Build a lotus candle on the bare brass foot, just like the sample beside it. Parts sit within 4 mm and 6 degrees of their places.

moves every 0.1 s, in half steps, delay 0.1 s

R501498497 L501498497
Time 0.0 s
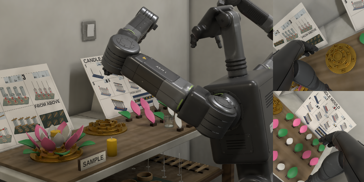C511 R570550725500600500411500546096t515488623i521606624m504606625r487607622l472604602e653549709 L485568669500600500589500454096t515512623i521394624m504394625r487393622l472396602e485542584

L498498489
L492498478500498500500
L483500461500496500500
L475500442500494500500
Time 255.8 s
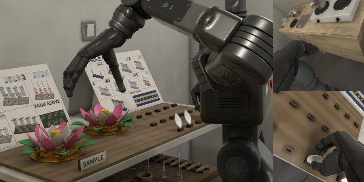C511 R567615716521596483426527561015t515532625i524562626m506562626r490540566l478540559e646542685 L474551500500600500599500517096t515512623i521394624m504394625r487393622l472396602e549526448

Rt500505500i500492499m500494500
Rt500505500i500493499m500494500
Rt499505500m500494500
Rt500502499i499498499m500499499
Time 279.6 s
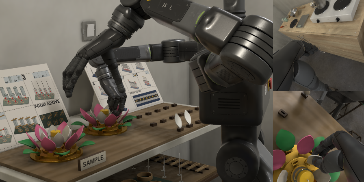C511 R474608677482597514579523444000t516539624i524553626m505552625r490543556l478542551e534552698 L474551500500600500599500517096t515512623i521394624m504394625r487393622l472396602e550526448

R498502501
R498504501
R498508501499500498500
R501508502t501508497i499496498m500497498
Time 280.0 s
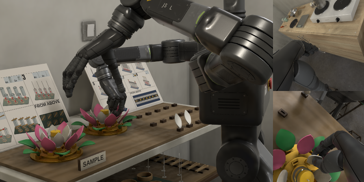C511 R474609677482597514579523444000t516539624i524553626m505552625r490543556l478542551e534552698 L474551500500600500599500517096t515512623i521394624m504394625r487393622l472396602e550526448

Rt500503499i500499499m500499499
Rt500499500i500501500m500501500
Rt500498500i500501500m500501500
Rt500498500i500502500m500502500
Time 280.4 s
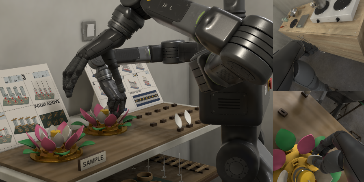C511 R474610677483598514579522443000t516538624i524554626m506553625r490543556l478542551e534553697 L474551500500600500599500517096t515512623i521394624m504394625r487393622l472396602e550526448

Rt500498500i500502500m500502500
Rt500495500i500507500m500507500r500499501l500499501
Rm500507500r500500503l500500503
Rr500499504l500499504
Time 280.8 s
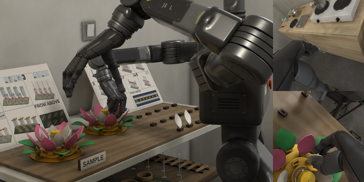C511 R474610677483598514579522443009t515534624i524559625m506558625r490543557l478541552e534553697 L474551500500600500599500517096t515512623i521394624m504394625r487393622l472396602e550526448

Rr500499503
Ri499500500m501501500r500497504l501498504
R500496500r500498504
R500492500r500498503l501499503
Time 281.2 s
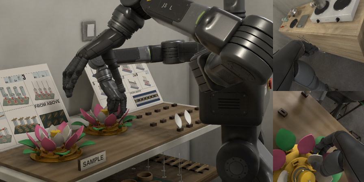C511 R474610677483598514579522443014t516533624i524562625m506562625r490540562l478539557e534553697 L474551500500600500599500517096t515512623i521394624m504394625r487393622l472396602e550526448

R502484499r500500502
R504476499r500500502l500500502
R506468498
R508460497r500501501
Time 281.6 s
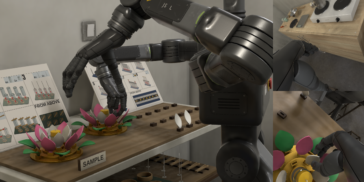C511 R475606676483598514580522444014t516532624i523562625m507562625r490540565l478539559e534552698 L474551500500600500599500517096t515512623i521394624m504394625r487393622l472396602e550526448

R507454495
R507450495l501500500e502468503
R503454498e501458502
R503462501
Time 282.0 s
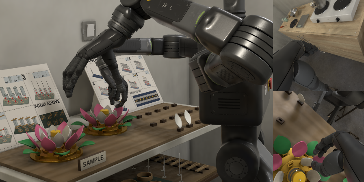C511 R476597675483597514580522444014t516532624i523562625m507562625r490540566l479539560e535547698 L474551500500600500599500517096t515512623i521394624m504394625r487393622l472396602e550526448

R501476502
hold
hold
hold
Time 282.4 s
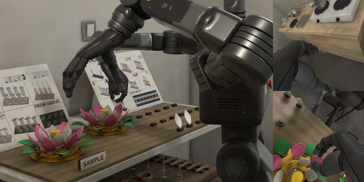C511 R476593675483598514579522443014t516532624i523562625m507562625r490540566l479539560e535543699 L474551500500600500599500517096t515512623i521394624m504394625r487393622l472396602e550526448

B498504500
B494514501
B488528502
R502494489502500499500 B484540502
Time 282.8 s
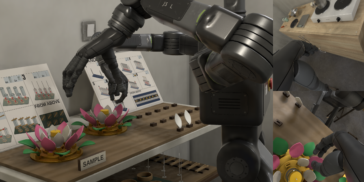C511 R476594673483598513580522443014t516532624i523562625m507562625r490540566l479539560e535543696 L474551497500600499599500517096t515512623i521394624m504394625r487393622l472396602e550526445

B481546503
B481545503
R501500502 B484538502
B490524501
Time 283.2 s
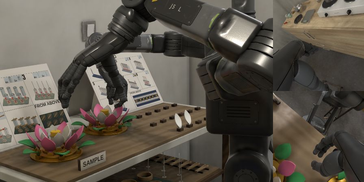C511 R476592648483598514580522445014t516532624i523562625m507562625r490540566l479539560e535543676 L476552472500600501598500518096t515512623i521394624m504394625r487393622l472396602e552526425

B496510501
hold
hold
hold
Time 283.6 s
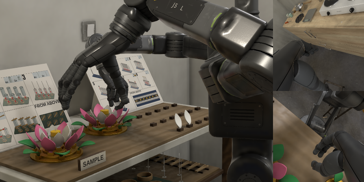C511 R477593646483598514580522444014t516532624i523562625m507562625r490540566l479539560e535543669 L477551470500600500598500518096t515512623i521394624m504394625r487393622l472396602e551525418

hold
hold
hold
hold
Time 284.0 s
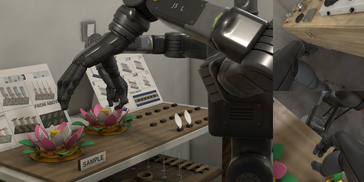C511 R476593644483598514580522445014t516532624i523562625m507562625r490540566l479539560e535543669 L476551469500600500598500518096t515512623i521394624m504394625r487393622l472396602e553526419

hold
R505500507500508500500
R510500508500518500500
R521502512500534500500
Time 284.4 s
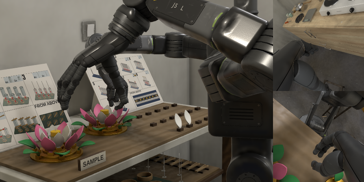C511 R477593645484598515578522442014t516532624i523562625m507562625r490540566l479539560e535543669 L476551470500600500598500518096t515512623i521394624m504394625r487393622l472396602e553526419

R530504518500548500500
R537504525501562502500
R541506528501572502500e573502539
R543506531501578502500e579500538
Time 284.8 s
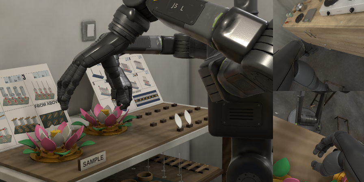C511 R483594649490597521552523418014t516532624i523562625m507562625r490540566l479539560e544545675 L476551469500600500598500518096t515512623i521394624m504394625r487393622l472396602e553526419

R543506531499580503500e584500534
R543504531499580503500
R546506531500580500500
R544506533502578499500
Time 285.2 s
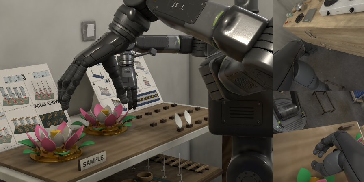C511 R493595656501597524499524403014t516532624i523562625m507562625r490540566l479539560e561545682 L476551470500600500598500518096t515512623i521394624m504394625r487393622l472396602e553525419

R544506533502580499500
R543506531500580500500
R543506531500580500500
R544506533502580499500
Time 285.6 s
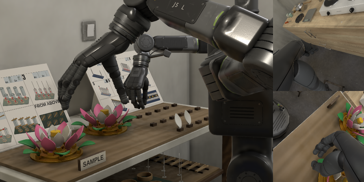C511 R503596662514597520447524419014t516532624i523562625m507562625r490540566l479539560e579545685 L477551470500600500598500518096t515512623i521394624m504394625r487393622l472396602e553525419

R543506534502580499500
R543506534502580499500
R543506534501578497500
R543504534501578497500
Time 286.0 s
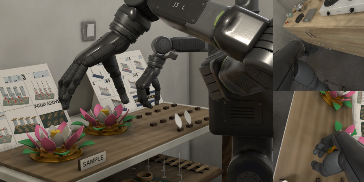C511 R513598668524597510412526461014t516532624i523562625m507562625r490540566l479539560e596545684 L477551470500600500598500518096t515512623i521394624m504394625r487393622l472396602e553525419

R543506534501580497500
R544506533501580497500e557502485
R544506533501578497500e554504483
R543508531501574497500e547504484
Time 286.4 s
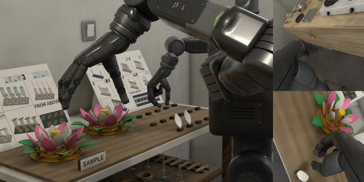C511 R522599675527596495405527514014t516532624i523562625m507562625r490540566l479539560e609545681 L477551470500600500598500518096t515512623i521394624m504394625r487393622l472396602e553525419

R541510528501570497500e540504484 Le500500500
R535516522499558498500
R525520515500542500500
R518524505501524497500
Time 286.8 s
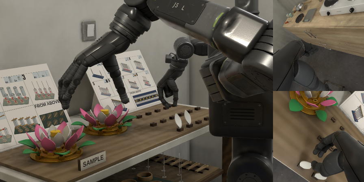C511 R530602679522596483421528555014t516532624i523562625m507562625r490540566l479539560e617546678 L477551470500600500598500518096t515512623i521394624m504394625r487393622l472396602e552526419

R510522500502512499500
R504514499500504500500
hold
hold
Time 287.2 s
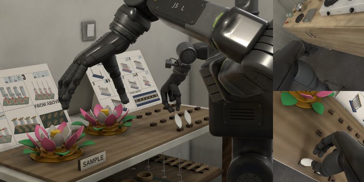C511 R533606680521596482426528561014t516532624i523562625m507562625r490540566l479539560e619546677 L477551470500600500598500518096t515512623i521394624m504394625r487393622l472396602e552526419

hold
hold
hold
R494500499
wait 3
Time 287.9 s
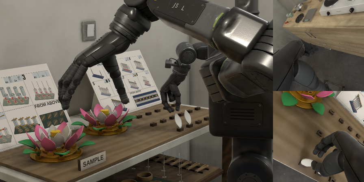C511 R532606679521596482426528561014t516532624i523562625m507562625r490540566l479539560e619546677 L477551470500600500598500518096t515512623i521394624m504394625r487393622l472396602e552526419

R499502498
R501508497
R502518496
R504524495501500502500
R505528494
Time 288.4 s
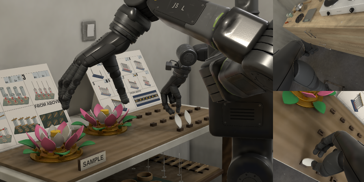C511 R533608679521596482426528561014t516532624i523562625m507562625r490540566l479539560e619545677 L477551470500600500598500518096t515512623i521394624m504394625r487393622l472396602e552526419

R505530494
R504528495
R504522495
R501510497
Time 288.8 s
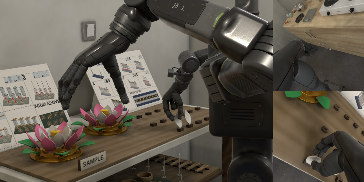C511 R534614678521596482426527561014t516532624i523562625m507562625r490540566l479539560e620545677 L477551470500600500598500518096t515512623i521394624m504394625r487393622l472396602e552526419

hold
hold
R498500501t499502500i500497500m500497500
Rt499504500i500495500m500495500
Ri500495500m500495500
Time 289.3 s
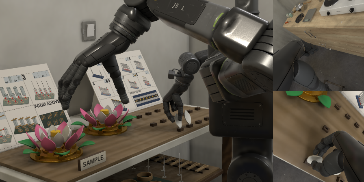C511 R534615677521596482426527561012t515533624i523560625m507561625r490540566l479539560e620545677 L477551470500600500598500518096t515512623i521394624m504394625r487393622l472396602e552526419

Rt500504500i500495500m500495500
Rt500504500i500495500m500495500
Ri500494500m500495500
Rt501500500i500498500m500499500
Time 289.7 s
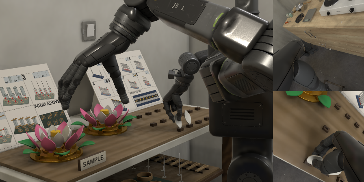C511 R534615677521596482426527561001t515538624i524554626m507554625r490540566l479539560e620545677 L477551470500600500598500518096t515512623i521394624m504394625r487393622l472396602e552526419

R498496501t501504499i499498499m499499499l500500499
R498492501t501509497i499497498m499497498r500500497l500500497
R498486501t501512496i499496498m499496498l501500497
R497478499t501510497m500496498r500500497
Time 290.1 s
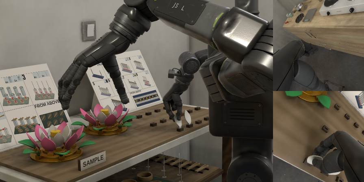C511 R534614677521596482426527561000t515539624i523553625m506553625r490540564l479539558e620545677 L477551470500600500598500518096t515512623i521394624m504394625r487393622l472396602e552526419

R497466499t501510497i499494498m500495498r500500497l501501497
R497454499
R497442499r500500497l500500498
R497436499r500501497l500500498
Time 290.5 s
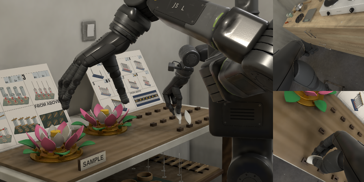C511 R534607677520596482426527561000t515539624i524552625m506553625r490540561l479540555e621545676 L477551470500600500598500518096t515512623i521394624m504394625r487393622l472396602e552526419

R498440501
R498452501r500501498l500501498
R498472501
Rr500501498
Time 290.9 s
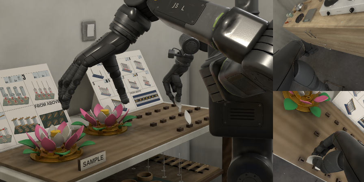C511 R534595677520596482426527561000t515539624i524552625m506553625r490541558l479540552e621545676 L477551470500600500598500518096t515512623i521394624m504394625r487393622l472396602e552526419

Rl500501499
hold
hold
R496492501
R491482501
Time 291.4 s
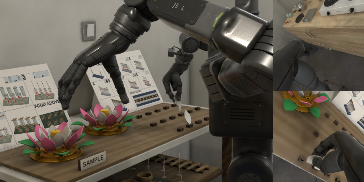C511 R534595677521596482426527561000t515539624i524552625m506553625r490542556l478542551e621545676 L477551470500600500598500518096t515512623i521394624m504394625r487393622l472396602e552526419

R476476504
R460476508502500499500
R434480514
R412486517503502501500
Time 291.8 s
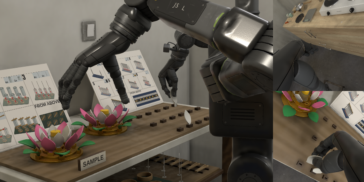C511 R529590679521596483426527561000t515539624i524552625m506553625r490542556l478542551e617545678 L477551470500600500598500518096t515512623i521394624m504394625r487393622l472396602e552526419

R397492520
R391496522e395496524
R388498521503500501500e393492518
R388500521e396490508
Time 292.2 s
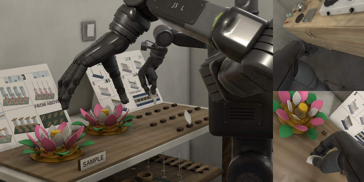C511 R508589683521596483426527562000t515539624i524552625m506553625r490542556l478542551e597545684 L476551470500600500598500518096t515512623i521394624m504394625r487393622l472396602e552526419

R387500522
R387498522503502501500
R387500522
R387500522504500502500
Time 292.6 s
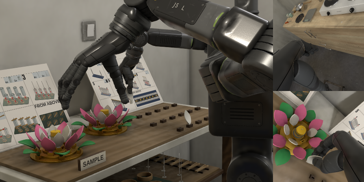C511 R485589687521596484427526563000t515539624i524552625m506553625r490542556l478542551e574543685 L477551470500600500598500518096t515512623i521394624m504394625r487393622l472396602e553526419

R388502521504500502500
R394504522e399494463
R409512519503502501500
R428522516
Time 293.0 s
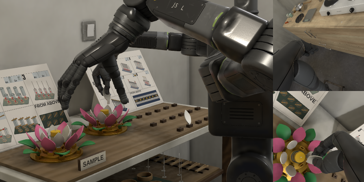C511 R463590692521597485427526563000t515539624i524552625m506553625r490542556l478542551e552543679 L476551470500600500598500518096t515512623i521394624m504394625r487393622l472396602e553526419

R454540510504500502500
R474546508
R492548506
R498544504
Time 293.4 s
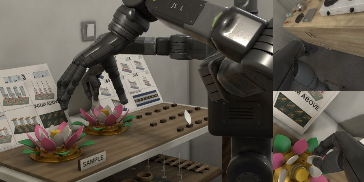C511 R454598693521597487427524564000t515539624i524552625m506553625r490542556l478542551e540546673 L476551470500600500598500518096t515512623i521394624m504394625r487393622l472396602e553525419

R501536502
R500524500
R500512500
hold
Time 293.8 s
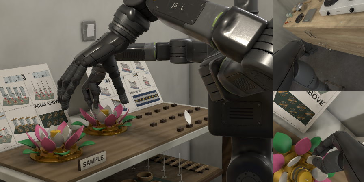C511 R454605693520597487427524564000t515539624i524552625m506553625r490542556l478542551e540549673 L476551470500600500598500518096t515512623i521394624m504394625r487393622l472396602e553525419

hold
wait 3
R504500502
hold
hold
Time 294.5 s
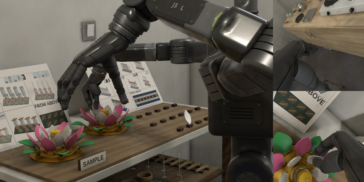C511 R454605694520597487427524564000t515539624i524552625m506553625r490542556l478542551e540549673 L476551470500600500598500518096t515512623i521394624m504394625r487393622l472396602e553525419

R500498500
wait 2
R500502500
R500506500501502497500
R500508500
R500506500500500500500
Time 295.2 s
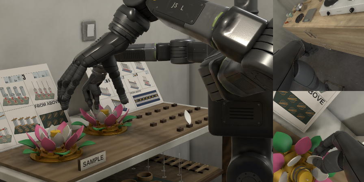C511 R454605694521597487427524564000t515539624i524552625m506553625r490542556l478542551e540550673 L476551470500600500598500518096t515512623i521394624m504394625r487393622l472396602e553525419

R502504499
R502504499
R502506499
R500508500
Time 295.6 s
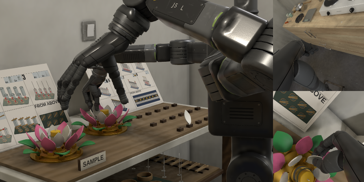C511 R454607693521597487427524564000t515539624i524552625m506553625r490542556l478542551e540550673 L476551470500600500598500518096t515512623i521394624m504394625r487393622l472396602e553525419

hold
hold
hold
R501500502
